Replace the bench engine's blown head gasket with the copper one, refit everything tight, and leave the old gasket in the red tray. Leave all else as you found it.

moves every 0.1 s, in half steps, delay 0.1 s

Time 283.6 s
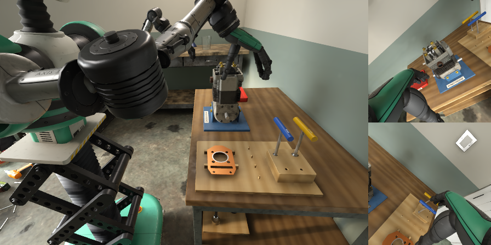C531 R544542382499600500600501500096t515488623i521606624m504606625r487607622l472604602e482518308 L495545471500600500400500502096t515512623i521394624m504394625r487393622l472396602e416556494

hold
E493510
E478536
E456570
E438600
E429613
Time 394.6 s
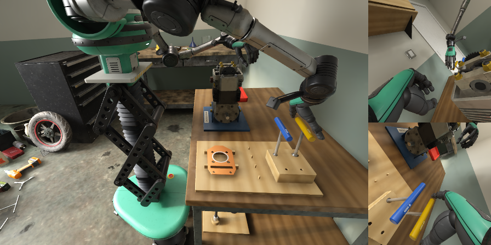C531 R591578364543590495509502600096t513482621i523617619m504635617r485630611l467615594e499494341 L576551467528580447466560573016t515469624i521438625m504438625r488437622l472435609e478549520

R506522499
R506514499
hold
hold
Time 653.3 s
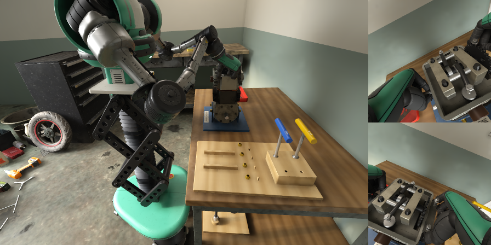C531 R547562440500595533599503490046t512506625i514591627m506545563r490543556l478542551e486550355 L550569473493597476401496511000t511454621i517449625m507455563r490457556l478458551e471545547

Lt512463475
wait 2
R498498502 L496500496
R498494502 L496496496i511543470
R498488504 L497494494
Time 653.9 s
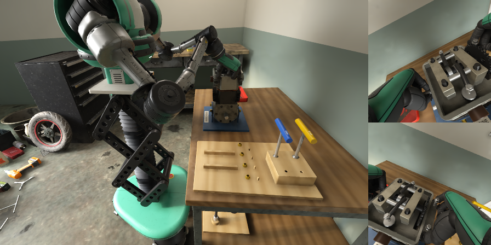C531 R547562439500595532599504490046t513506625i514591627m506545563r490543556l478542551e486550355 L550569473493597476401496511000t511454621i517449625m507455563r490457556l478458551e471545547

R498484502 L497490494i511543469
R498480502 Li511544469
R498478502 L495488494
R498482502t505548488i505454495 L495484494
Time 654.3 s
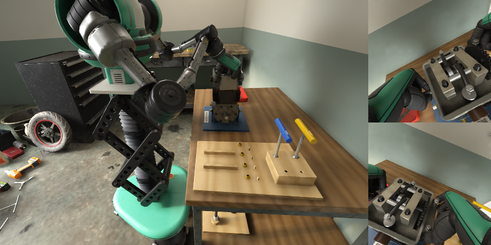C531 R547562440499595532599505490046t513507625i513591627m506545563r490543556l478542551e486549356 L550568473492597476401495511000t511454621i517448625m507455563r490457556l478458551e471545547

R498486502 L496482496
R498488502 L495480494t511464476i511545467
L495478494500502498500
R498486500 L497480494
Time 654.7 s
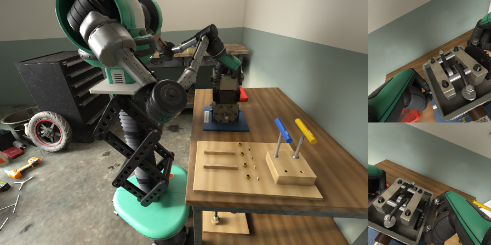C531 R547562440498595532599505489046t512507625i513591627m506545563r490543556l478542551e486549356 L550568473492597476401494511000t511454621i517448626m507455563r490457556l478458551e471545546

R496482500 L497482494
hold
hold
L496480496
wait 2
R498488500 L495486494
R496494500 L495492494
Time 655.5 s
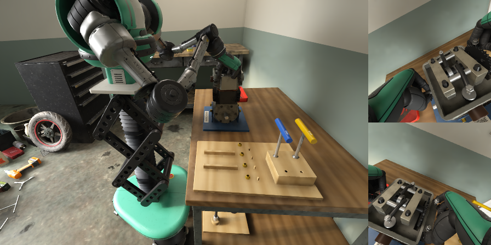C531 R547562440498595532599506489046t511507625i514592627m506545563r490543556l478542551e486549356 L550568473492597476401494511000t511454621i517448625m507455563r490457556l478458551e471545547

R496500500 L495498494
R494504501 L495502494t511464476
R492506501 L498502496i511544468
R490506503 L498502496
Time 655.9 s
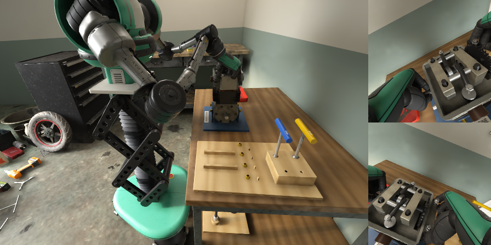C531 R547562440499594533599505489046t512507625i514592627m506545563r490543556l478542551e486550356 L550568473493597476401496511000t510454621i517449625m507455563r490457556l478458551e471545547

R488506503
R488504503 L498502496
R488502503 L498500496
L498498496
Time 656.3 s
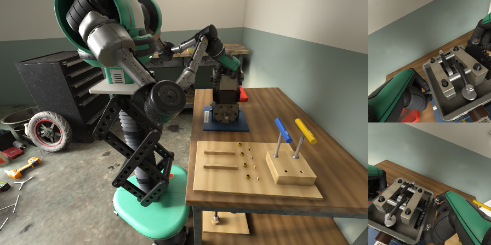C531 R546562440499594533599505489045t513509625i515594626m506545563r490543556l478542551e486550356 L550569473493597476401496511000t510454621i517449625m507455563r490457556l478458551e471545547

Rt505545489 L498500496
R490504503 L498502496
hold
hold
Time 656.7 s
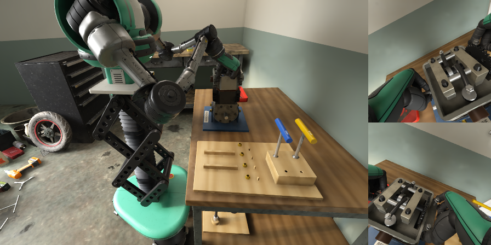C531 R546562440499594533599505489045t513509625i514594626m506545563r490543556l478542551e485550356 L550569473493597476401496511000t510454621i517449625m507455563r490457556l478458551e471545546

R494508503t502524497i502475501 L498504496t506480491i505525488
R496504500t499500500i500500501 L498504498t500501500i500501500
R496502498t500499500i500501500 L496502498i500499500
R498500496i500501500 L496502500t500501499i500499499
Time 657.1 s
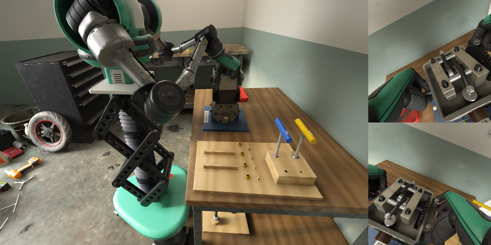C531 R546562440499594533599505489050t513506625i514597626m506545563r490543556l478542551e485550356 L550568473493597476401496511000t510456622i516447626m507455563r490457556l478458551e471545546

Rt500499500i500499500 Li500499499
Rt500499500i501500500 Lt501502500i500498500
R498502498t501491499i501506499m500499504r500498503l500498502 Lt503510502i499490500m500501504r500500503l501502502
Rt501483498i501508498m500498507r500497504l501497503 Lt504517502i499483499r500501504l501503503
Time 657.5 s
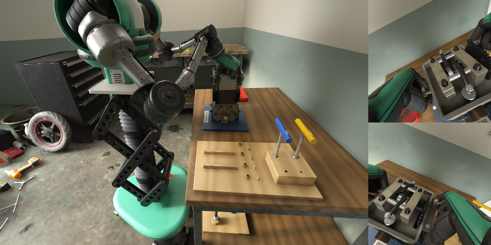C531 R546562439499595533599505489052t513504625i514598626m506545563r490543556l478542551e485550356 L550569473493597476401496512000t510458621i516445625m507455563r490457556l478458551e471545547

Rt502484498i501508498m500498507r500497504l501498505 Lt504518502i499482499m500501507r500502507l500502505
Ri500503499m500500506r500499505 Li499490500m500500506
Rt501498500m500501504r500500504l500499503 Lt501506501m499500506r499499503l500500503
Rm500501503r500501503l500500502 Lm499500505r500500502
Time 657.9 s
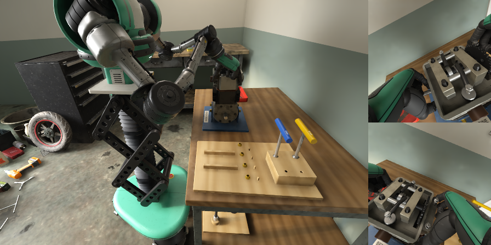C531 R546562439499595532599504489072t515487623i515606624m506543572r490540562l479539556e485550356 L550568473493597476401496512020t514477624i515427625m507457569r490459563l478461556e471545547

Rr500500502l500500502 Lm499499506r500500502l501500502
Rm500500501r500500502 Lm500499507
Rl500500501 Lm500499508r500501501l500500502
R499502490508500495500l500500501 Lm500498508r500501501
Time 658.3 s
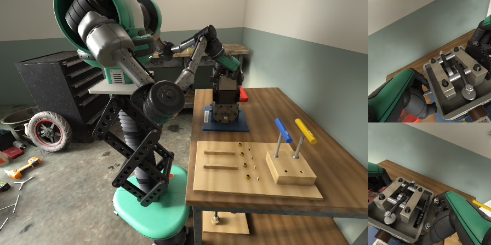C531 R545562439499595532599504489072t515488623i515606624m506543574r490540565l478539559e485550356 L550568474493597476401496512021t514478624i515427625m506457572r490459565l479461559e471545547

R498506474519498488500 Lm500498508
R496512460530496481500 L500508498t501501500m500497508
R494516460538496476500e406506420
R495522470542496474500
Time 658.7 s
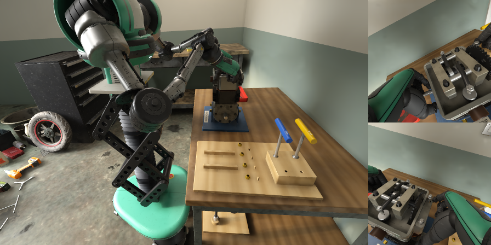C531 R545563435507589546600497491072t515488623i515606624m506543574r490540566l478539559e477552348 L550567474494597476401496511021t515478624i515427625m506457574r490460566l478461560e471545547

R496526482544494474500
R497530492544494474500
R497532494542494474500 Lm499499505
R498530496540496476500
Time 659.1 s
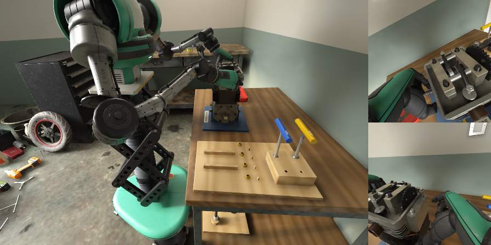C531 R545569432520566572598480491072t515488623i515606624m506543574r490540566l478539559e455553336 L550567474494597476401496511022t515479624i515427625m506456575r490460566l478461560e471545547

R500526496536496479500
R500520498529496483500
Lm500499504
R500502500
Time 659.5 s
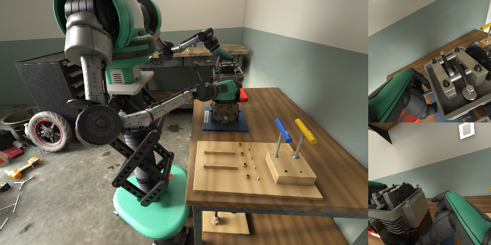C531 R545572432525549583595471488072t515488623i515606624m506543574r490540566l478539559e447555337 L550567474494597476401496511022t515479624i515427625m506456575r490460566l478461560e471545547

hold
hold
Lm500499503
hold
hold
R504500500 Lm500500503
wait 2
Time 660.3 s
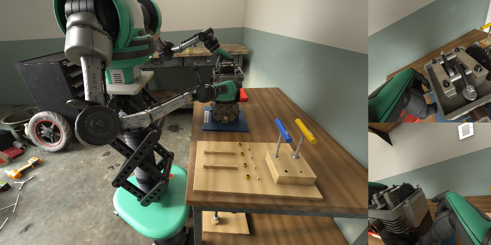C531 R545572432525549584595471488072t515488623i515606624m506543574r490540566l478539559e446556338 L550567474494597476401496512022t515479624i515427625m506456574r490460566l478461560e471545547

hold
R501504510500502500500 L498508500
R504508520 L498506502
R504512526502502502500 L498502504m500500503
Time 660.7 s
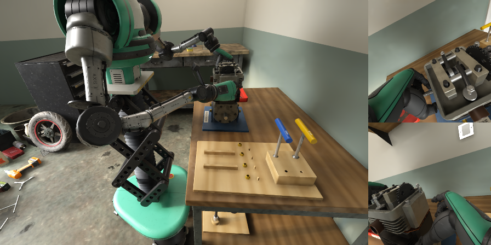C531 R545573434526549583595471487072t515488623i515606624m506543574r490540566l478539559e446558340 L550567474493597476401496512022t515479624i515427625m506457575r490460566l478461560e471545547

R504510524502502502500 L499500506
R503508516
hold
hold
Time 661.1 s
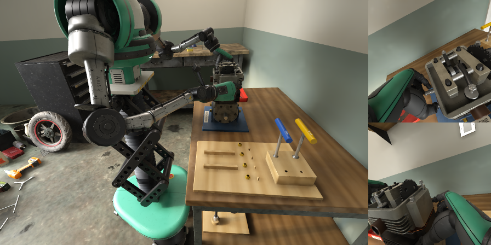C531 R546574437526548584595472486072t515488623i515606624m506543574r490540566l478539559e446560344 L550567475493597476401495512022t515479624i515427625m506457577r490460566l478461560e471544547

L500500500m499500500
Lm500500499
Lm500500499
Rt500503501i500497501 Lm500500499
Rt500505501i500495501 Lm500500499
Ri500495501 Lm500500499
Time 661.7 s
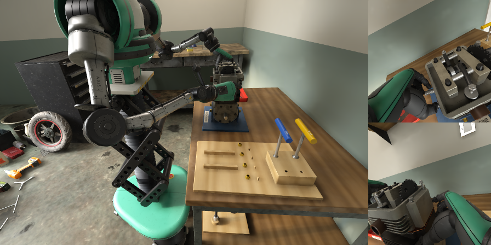C531 R546574437526548584595472486069t515489623i515603624m506543574r490540566l478539559e447560344 L550567475493597476401495512022t515479624i515427625m506457576r490460566l478461560e471544547

Rt500505500i500496500 Lm500500499
Rt500506500
Rt500506500i500505498
Rt500506500
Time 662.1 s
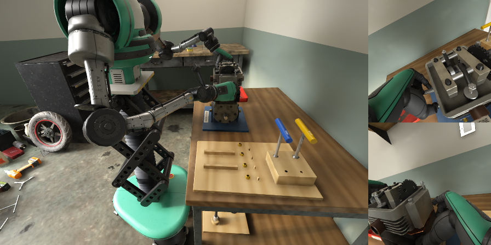C531 R546574437526548584595472486058t515497624i515596626m506543574r490540566l478539559e447560344 L550567475493597476401495512022t515479624i515427625m506457575r490460566l478461560e471544547

Rt500506500
Rt500512501i500492502m500500499r500500499l501501499
Rt501528500i501473503m500500497r500500497l501501498
Rt503546494i503454498l501500497
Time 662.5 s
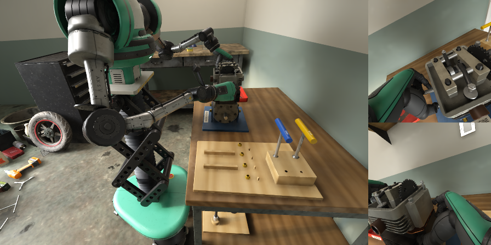C531 R546574437526548584595472486054t515501624i515597626m506543574r490540566l479539559e446560344 L550567475493597476401495512022t515479624i515427625m506457575r490460566l478461560e471544547

Rt503551490i504450495m500500497r500500497l501500497
Rt503552489m500500497r500500497
Rt502552489i505453494m500500497r500500497l500500498
Rm500500497r500500497l500500498
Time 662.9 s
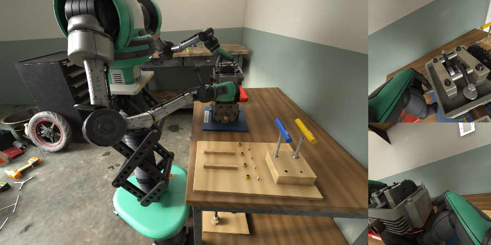C531 R546574437526548584595473486050t516503625i513592627m506543570r490540562l479539556e446560344 L550567474493597476401495512022t515479624i515427625m506457575r490460566l478461560e471544547

Rm500500497r500500497l500500498
R500500504500500498500t501551489i505452494m500500497l500501498
Rm500500497r499501498l500501498
Rt500551489
